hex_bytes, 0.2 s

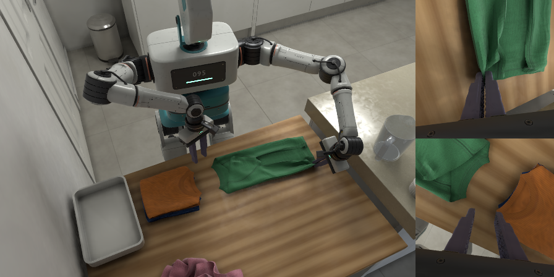R -53 1040 751, 4 100 -8, -73 -2 -68, 36. L 426 1128 772, -15 92 36, -31 -39 87, 4. Base. Camera 1952, -2 78 63, 100 2 0

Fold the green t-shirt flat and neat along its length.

800800800800800800B768037CA8137D77FF800E81800800800
